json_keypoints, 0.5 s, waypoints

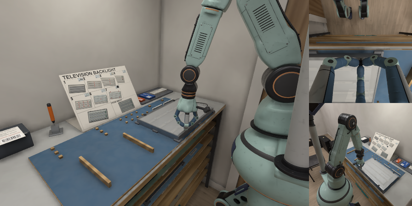R 283 67 56, 0 0 -100, 51 86 0, 10, tips 0 -12 132, 12 7 133, -11 6 133. Base. Camera -8 674 440, 57 -73 -37, -78 -62 1
{"arm": {"points": [283.4, 67.4, 176.4, 275.8, 54.5, 56.4, 290.8, 80.1, 56.4], "thumb": [0.0, -12.4, 132.5], "index": [12.2, 6.6, 133.3], "middle": [-10.6, 6.4, 133.4]}, "base": [0.0, 0.0, 0.000]}

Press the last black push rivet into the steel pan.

{"arm": {"points": [283.5, 66.8, 169.3, 278.3, 58.6, 49.3, 288.4, 75.9, 49.4], "thumb": [0.0, -2.7, 125.5], "index": [-2.3, -0.1, 122.6], "middle": [2.9, -1.4, 122.8]}, "base": [-0.4, 0.3, 0.000]}
